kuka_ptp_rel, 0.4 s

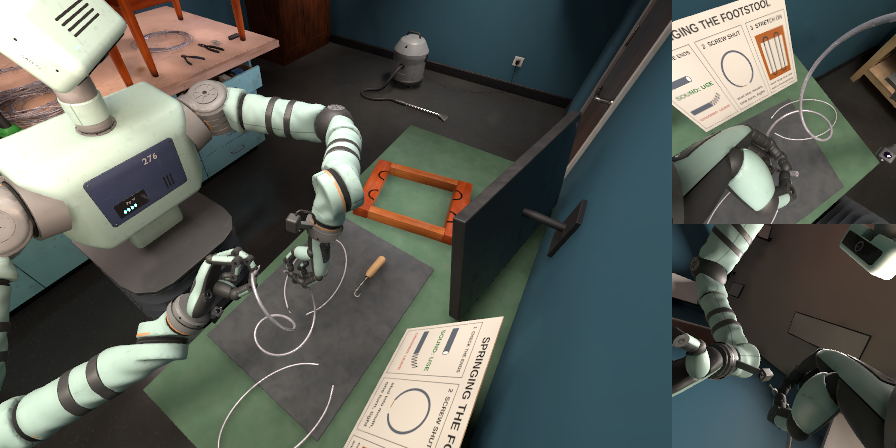R joints 48 52 -48 119 -100 -35 133, 476 -33 425, 79 57 20, -48 40 78, 0, tips 15 32 91, 16 42 92, 6 38 52. L joints 84 45 -57 89 -109 105 -140, 463 36 313, -68 -40 -62, -70 9 71, 0, tips 11 -33 90, 17 -41 91, 5 -36 57. Torso joints 262. Base. Camera 720 -182 834, -37 54 -76, 82 58 1

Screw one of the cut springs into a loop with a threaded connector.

R: PTP_REL {A1 1.33, A2 0.55, A3 -1.02, A4 0.33, A5 -0.88, A6 4.73, A7 -9.37}
R: GRIP(0.2)
R: SET_thumb({thumb_x -1.0, thumb_y -1.0, thumb_z 0.0})
R: SET_index({index_x -1.0, index_y 0.7, index_z 0.6})
L: PTP_REL {A1 -4.35, A2 -0.27, A3 3.92, A4 -0.10, A5 2.36, A6 -3.53, A7 4.20}
L: GRIP(0.5)
